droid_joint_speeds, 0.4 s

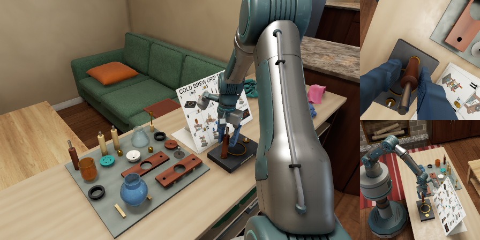R joints 29 42 98 0 40 34, 537 -276 117, 0 1 -100, 89 45 0, 34. Torso joints 229. Base. Camera -33 223 713, 73 -39 -56, -47 -88 0

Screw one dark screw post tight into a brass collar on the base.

[0.00, -0.04, 0.08, -0.02, -0.02, -1.94, 0.63, 0.000, 0.000, 0.000, 0.000]
